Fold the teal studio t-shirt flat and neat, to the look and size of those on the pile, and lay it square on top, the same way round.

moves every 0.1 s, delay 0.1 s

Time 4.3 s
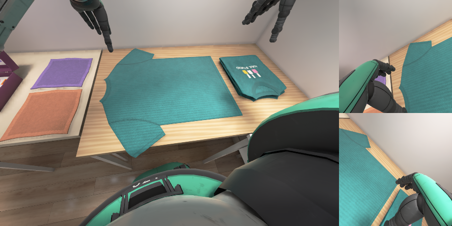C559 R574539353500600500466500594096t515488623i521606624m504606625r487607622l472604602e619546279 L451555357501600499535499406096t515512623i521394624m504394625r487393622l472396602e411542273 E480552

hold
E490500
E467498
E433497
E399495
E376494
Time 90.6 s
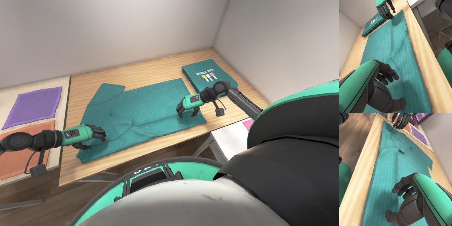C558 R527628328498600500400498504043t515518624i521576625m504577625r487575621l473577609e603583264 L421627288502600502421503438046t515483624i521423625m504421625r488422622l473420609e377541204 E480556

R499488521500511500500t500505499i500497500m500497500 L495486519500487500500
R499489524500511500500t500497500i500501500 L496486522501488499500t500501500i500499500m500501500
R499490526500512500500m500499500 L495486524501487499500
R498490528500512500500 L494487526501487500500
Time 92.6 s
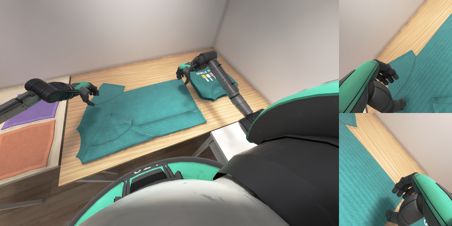C558 R523621385499600501439499580040t515520624i521575625m504574625r487575621l473577609e579587292 L407616342500600507505507400046t515484624i521422625m504423625r488422622l473420609e382552234 E480556

R498506526501511500500 L493501525501489500500e509503522
R498506525501510500500 L494501524501490501500
R498507523501509500500 L495502522501490501500
R498507522501509500500 L495501522501491500500
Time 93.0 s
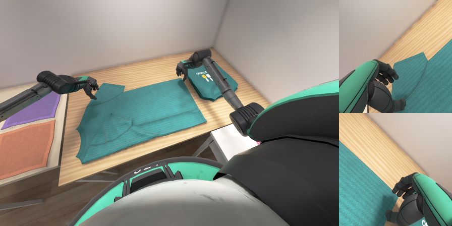C558 R523624395499600501452499587040t515520624i521575625m504574625r487575621l473577609e571586298 L405617353498600507520508402046t515484624i521422625m504423625r488422622l473420609e386554243 E480556

R498507521500508500500 L494502520501491500500
R499507519500508500500 L495502519501492500500
R499506517501507500500 L496502517500493500500
R499505512501505500500 L497501513500495500500
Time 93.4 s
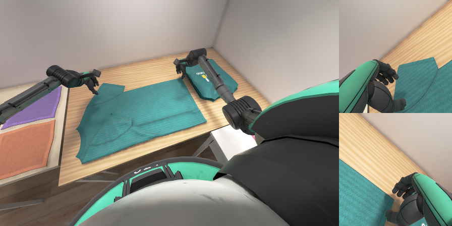C558 R522627404499600501462499593040t515520624i521575625m504574625r487575621l473577609e565583303 L403618361498600508532508405046t515484624i521422625m504423625r488422622l473420609e391556251 E480556

R499502506
hold
hold
R501499500
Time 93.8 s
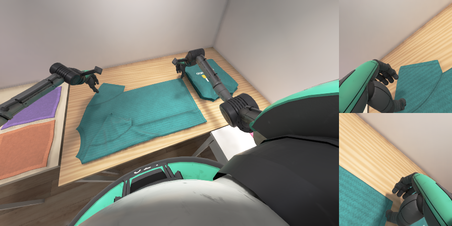C558 R522628406499600502465498594040t515520624i521575625m504574625r487575621l473577609e562582304 L402618363497600508535508407046t515484624i521422625m504423625r488422622l473420609e393557254 E480556

hold
hold
Re506496503
Re514491506
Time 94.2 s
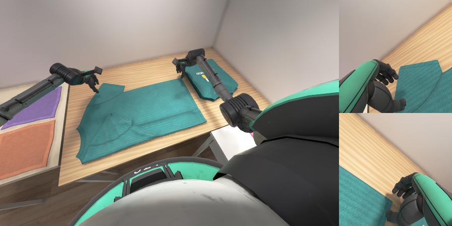C558 R522628406499600502465498594040t515520624i521575625m504574625r487575621l473577609e562582304 L402618363497600508534508407046t515484624i521422625m504423625r488422622l473420609e393557254 E480556

Re519487508
Re519486508
Re517484509
R500500499e516483509
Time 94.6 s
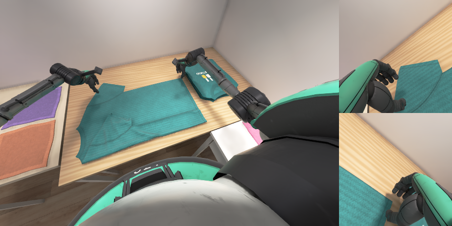C558 R522628406499600502465498594040t515520624i521575625m504574625r487575621l473577609e569578307 L402618363497600508534508406046t515484624i521422625m504423625r488422622l473420609e393557254 E480556

Re514483509
R500500499499501500500e512484508
Re507489506
R500500500500500500500
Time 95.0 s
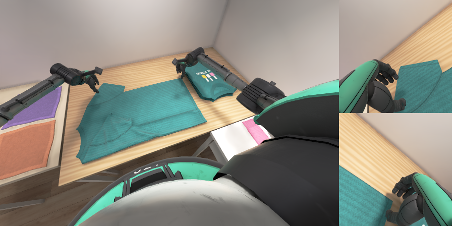C558 R522628406500600502465498594040t515520624i521575625m504574625r487575621l473577609e575571311 L402618363497600508534508406046t515484624i521422625m504423625r488422622l473420609e393557254 E480556

R500500500
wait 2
R500499500
L500499500
Re502503501 Le498501500
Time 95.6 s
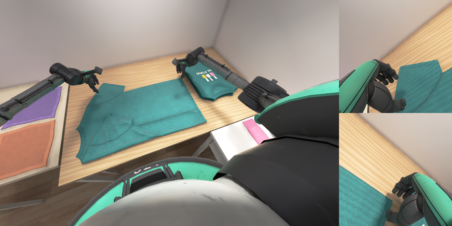C558 R522628406499600502465498594040t515520624i521575625m504574625r487575621l473577609e575570311 L402618363497600508534508406046t515484624i521422625m504423625r488422622l473420609e393557254 E480556

R500499499e503506501 Le497503500
R500499499e505509501 Le496507500
Re505509502 Le495508499
Re506511503 L500499499e494510500
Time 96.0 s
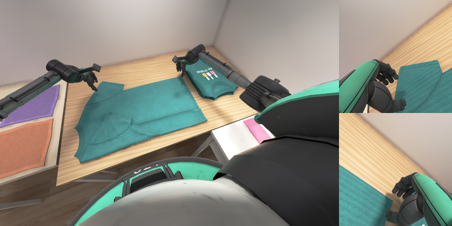C559 R522625405500600502465498594040t515520624i521575625m504574625r487575621l473577609e577568311 L402615363497600508534509407046t515484624i521422625m504423625r488422622l473420609e392555254 E480556

Re506513504 L500498500e493511500
Re507515504 Le493513500
Re507516504 L499498500e493514500
R500498500e507516505 Le493514501
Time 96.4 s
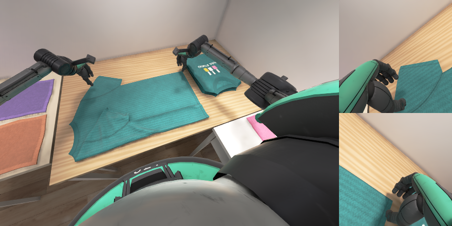C560 R523617403499600502465498594040t515520624i521575625m504574625r487575621l473577609e580566310 L403607360497600508534508406046t515484624i521422625m504423625r488422622l473420609e390552251 E480556

Re506516505 Le493515501
R500498500e506516505 Le493515501
Re505516505 L501498500e493515502
Re505517506 Le493515502
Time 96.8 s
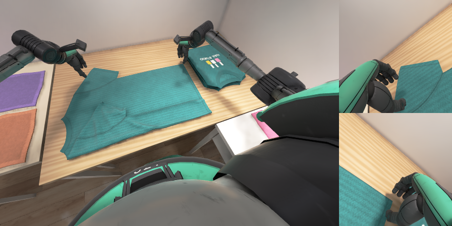C562 R524607400499600502466498594040t515520624i521575625m504574625r487575621l473577609e584563308 L404597357497600508534509406046t515484624i521422625m504423625r488422622l473420609e389548249 E480556

Re505517506 L500499499e493517502
Re505517507 Le493517503
Re504518507 Le493517503
R500500500e503519507 L500500500e494517504
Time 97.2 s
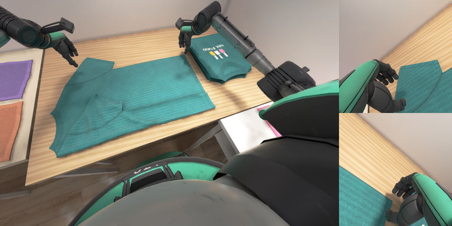C564 R526597396499600502466498594040t515520624i521575625m504574625r487575621l473577609e588560306 L406586354497600508534509406046t515484624i521422625m504423625r488422622l473420609e387545246 E480556

Re503518507 Le494517504
Re503516507 Le495516504
R500500499e502513506 L500500500e495513504
Re501510505 Le497510503
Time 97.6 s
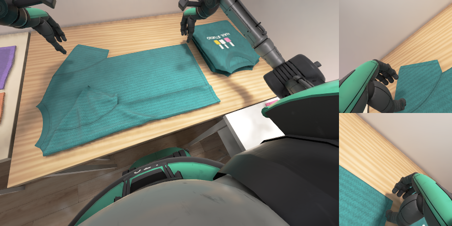C566 R528586392499600502466498594040t515520624i521575625m504574625r487575621l473577609e591557305 L408576350497600508534508406046t515484624i521422625m504423625r488422622l473420609e386541243 E480556

Re500508504 L500500499e498508502
R500501500 L500501499e498506502
Le499504501
hold
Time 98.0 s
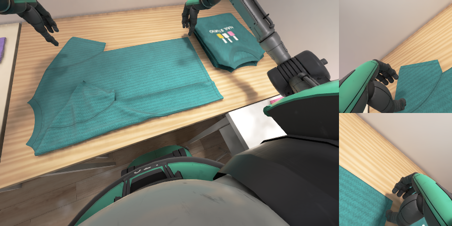C567 R529582390499600502466498594040t515520624i521575625m504574625r487575621l473577609e592556304 L409572348497600508534509406046t515484624i521422625m504423625r488422622l473420609e386540243 E480556

hold
hold
hold
R500501500
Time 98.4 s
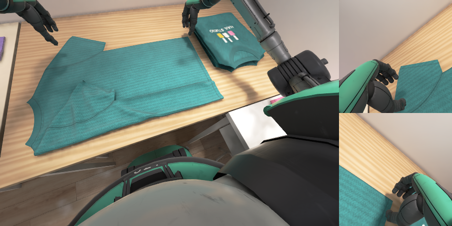C567 R529582390499600502466498594040t515520624i521575625m504574625r487575621l473577609e592556305 L409572348497600508534508406046t515484624i521422625m504423625r488422622l473420609e386540243 E480556

R500501500 L500501502
R500502499 L498503506
R501503499 L496505512
R501504499 L494507516
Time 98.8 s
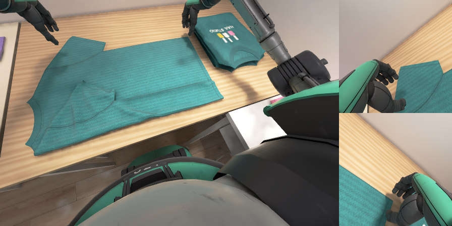C567 R529582390499600502466498594040t515520624i521575625m504574625r487575621l473577609e592556304 L408572350498600508534508406046t515484624i521422625m504423625r488422622l473420609e386541244 E480556

R501505499499500500500 L493507518499499500500
R501505499 L493508518
R501505499 L493509519499500500500
R501505499 L493510519
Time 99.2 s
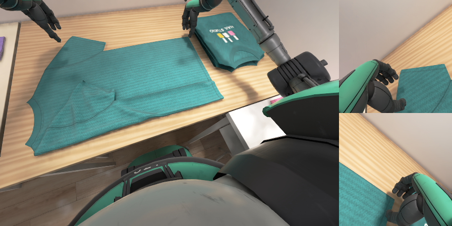C567 R529584389499600501466499594040t515520624i521575625m504574625r487575621l473577609e592557304 L405576357498600507534507406046t515484624i521422625m504423625r488422622l473420609e389541249 E480556

R501506499 L493510519499500500500
R501506499 L493511518
R501507499 L493511517499500500500
R500507499 L494512516
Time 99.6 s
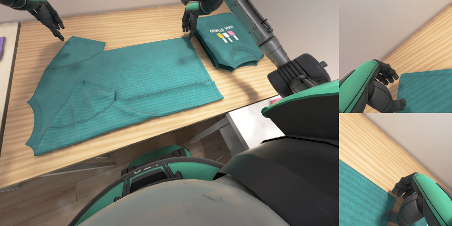C567 R529586389499600501466498594040t515520624i521575625m504574625r487575621l473577609e593557303 L402580365498600505534505406046t515484624i521422625m504423625r488422622l473420609e394542255 E480556

R500506499 L495512515499500500500
R500506499500499500500 L495512513
R500506499 L495512511499499500500
R500506499 L496513509
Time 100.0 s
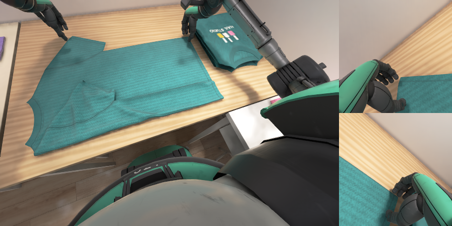C567 R529589389499600501465499594040t515520624i521575625m504574625r487575621l473577609e593558302 L400585370498600503534504406046t515484624i521422625m504423625r488422622l473420609e399543261 E480556

R500506500 L497513508499500499500
R500506500 L498512506
R500506500 L499510504
R500505499 L500509501
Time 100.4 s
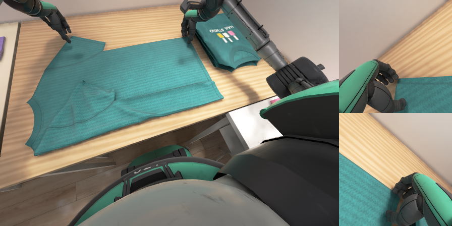C567 R529592389499600501465499594040t515520624i521575625m504574625r487575621l473577609e593559302 L399590373499600502534502406046t515484624i521422625m504423625r488422622l473420609e403544264 E480556

R500505499 L500508500
R500504500 L500508500
R501504500 L500507500
R500504500 L500506500
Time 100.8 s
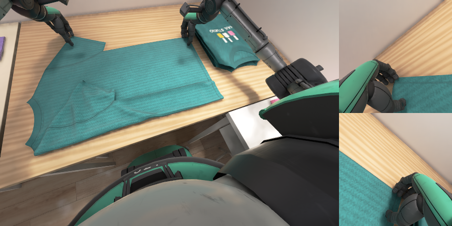C567 R529593389499600501465498594040t515519624i521575625m504574625r487575621l473577609e593560302 L399594374499600502534502406046t515484624i521422625m504423625r488422622l473420609e404545265 E480556

R500505499 L500504500
hold
R501505500t500500501 L500502500
Rt500499501
hold
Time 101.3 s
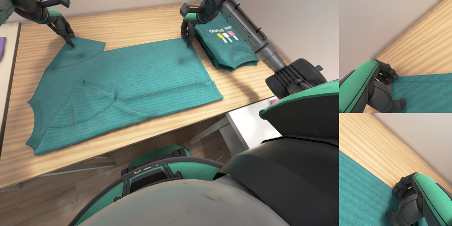C567 R529594389499600501465498594040t515520624i521575625m504574625r487575621l473577609e593560302 L399595374499600502534502406045t515483624i521422625m504423625r488422622l473420609e404546265 E480556

hold
R500505500t500503500i500497500m500496500r500497500l500497500 L500503501t500497500i500504500m500504500r500504500l500504500
Rt500505500i500496500m500495500r500495500l500496500 L500504500t500496500i500505500m500505500r500505500l500505500
R501504499 Li500505500m500505500r500505500l500505500e497498499
R501504498i500496500m500495500r500495500l500496500 L501504499t500496500i500505500m500505500r500505500l500505500
R501505497t500505500i500496500m500495500r500496500l499496500 L501504498t500496500i500505500m500505500r500505500l500505500
